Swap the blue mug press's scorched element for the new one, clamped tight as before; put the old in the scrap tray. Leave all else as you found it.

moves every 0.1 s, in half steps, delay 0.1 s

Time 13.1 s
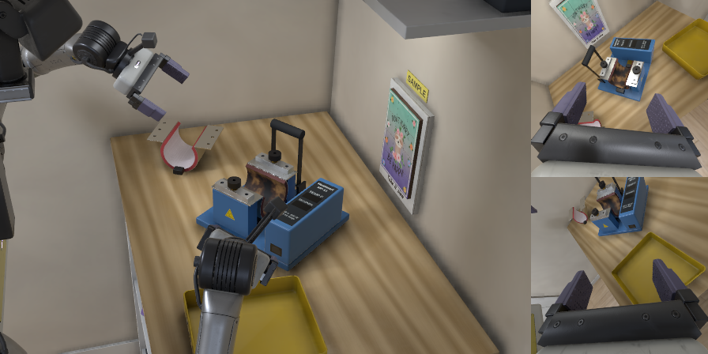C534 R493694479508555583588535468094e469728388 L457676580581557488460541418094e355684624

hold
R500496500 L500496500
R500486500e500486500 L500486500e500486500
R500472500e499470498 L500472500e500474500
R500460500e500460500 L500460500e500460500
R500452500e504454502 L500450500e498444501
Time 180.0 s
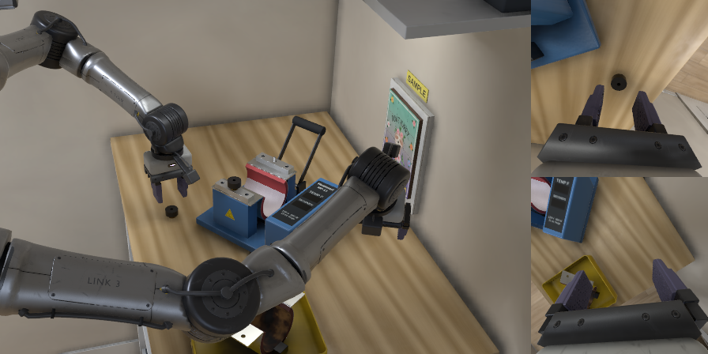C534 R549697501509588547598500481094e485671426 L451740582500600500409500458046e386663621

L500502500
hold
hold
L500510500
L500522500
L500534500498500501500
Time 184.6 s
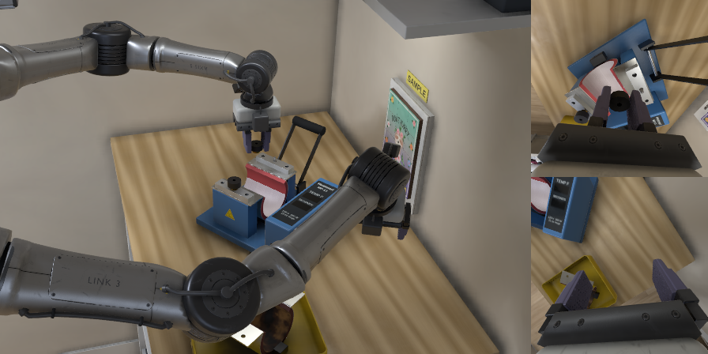C534 R549698501509588547598500481094e485671426 L501712591500600500596500529028e419662608

L548488508500416500500
L532504506502442499500
L515520502502470499500
L503518501
L500506500500498500500
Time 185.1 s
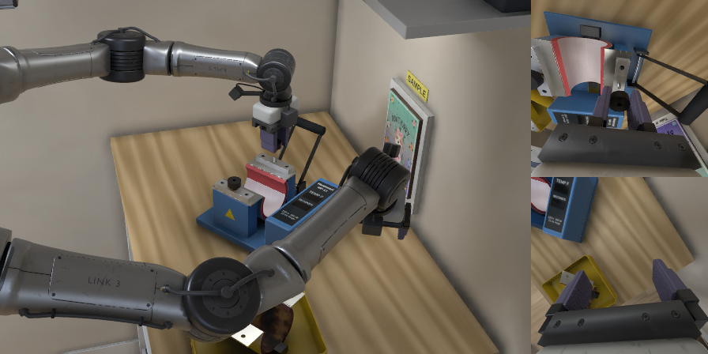C534 R549698501509588547598500481094e485671426 L509713592500600500566500575028e428663601

L501500502
hold
L500502500
L499512498
L499522498
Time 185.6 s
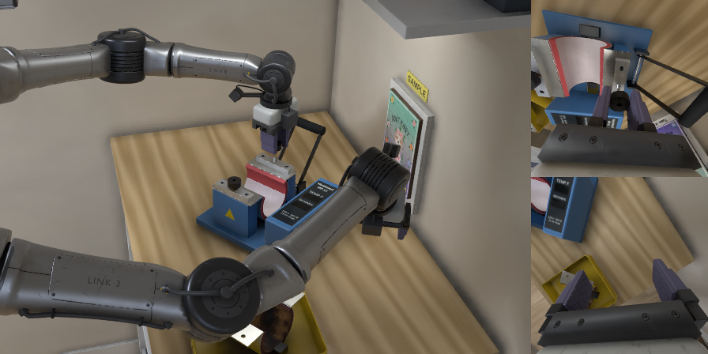C534 R550697501509588547598500481094e485671426 L510714593500600500566500575028e428663601

L499526498
L500522500498508501500
L501514502498548501500
L501504502500592500500
L500502500500610500500
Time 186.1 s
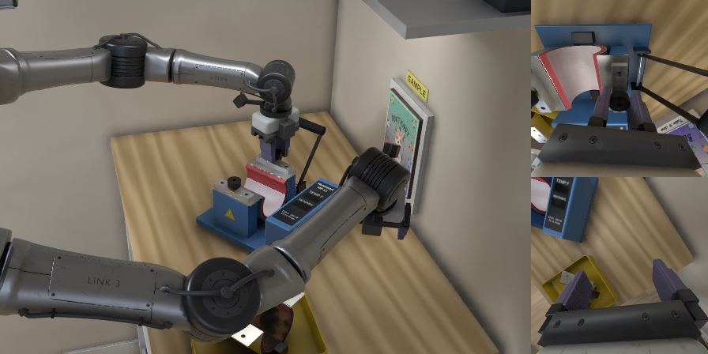C534 R549697501509588547598500481094e485671426 L510719592500600500577500564028e429665600

L500502500500614500500
L500500500500614500500
L498500501500616500500
L498500501500614500500
L498500501500614500500
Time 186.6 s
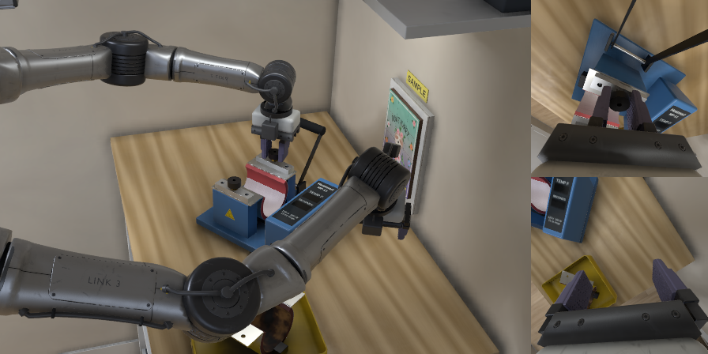C534 R550697501509588547598500481094e485671426 L510719592500600500593500463028e429664600

L498500501500616500500
L498500501500616500500e499488503
L498500501500614500500
L498500501500614500500
L498500501500614500500
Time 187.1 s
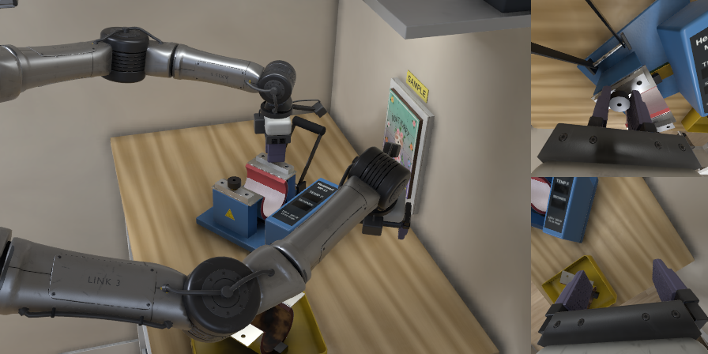C534 R550697501509588547598500481094e485671426 L510719592500600500499500400028e429662600

L497500502500614500500
L497500502500614500500
L498500504500614500500
L499500503500616500500
L499500503500616500500
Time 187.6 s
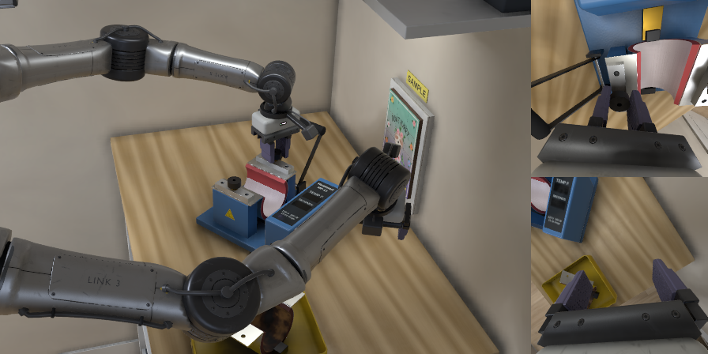C534 R550697501509588547598500481094e485671426 L510719592500600500411500454028e429661600

L499500503500614500500
L499500503500614500500
L499500503500614500500
L499500503500614500500
L499500503500616500500
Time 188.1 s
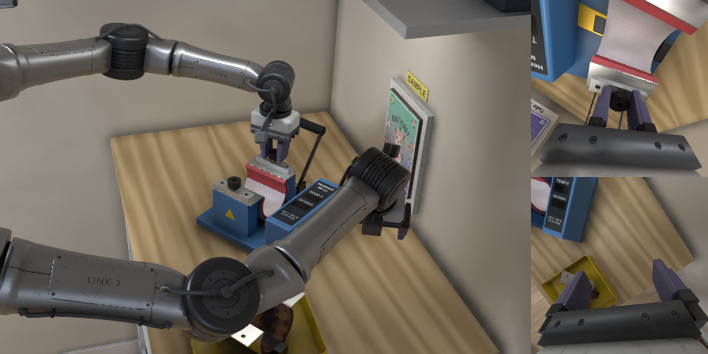C534 R550698501509588547598500481094e485671426 L510719592500600500418501558028e429660601

L499500503500608500500
L499500503500566500500
L499500503500522500500
hold
hold
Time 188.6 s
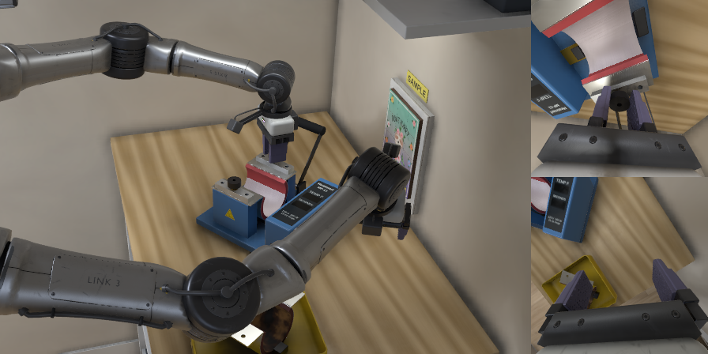C534 R550697501509588547598500481094e485671426 L510719592500600499468501595028e429659601

L501500502500500500510
L501500502500500500509
L501500502500498500500
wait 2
L500500500
L499500498500492500500
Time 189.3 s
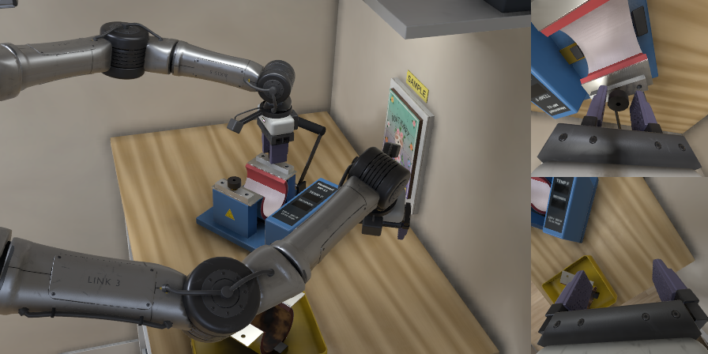C534 R550697501509588547598500481094e485671426 L510719592500600500468500595038e429659601

L500500500500452500500
L500500500500408500500
L500500500500390500500
L500500500500386500500
L500500500500384500500
